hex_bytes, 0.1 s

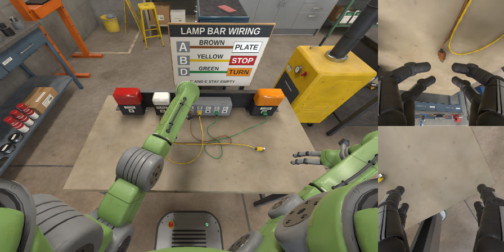R 511 593 209, -2 99 11, 84 8 -54, 126, tips 18 -74 147, 18 74 147, -18 74 147, -18 -74 147. L -118 596 386, -44 89 -14, 30 0 -95, 32, tips 18 24 130, 18 -24 130, -18 -18 146, -18 29 147. Base. Head 0 54. Camera 1501, 0 81 58, 100 0 0

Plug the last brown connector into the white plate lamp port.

8008008008008008000008008008008008008008008008008008008008357ED88B7FB8407E3BF4800800800800800800800800800800800800800800800800800
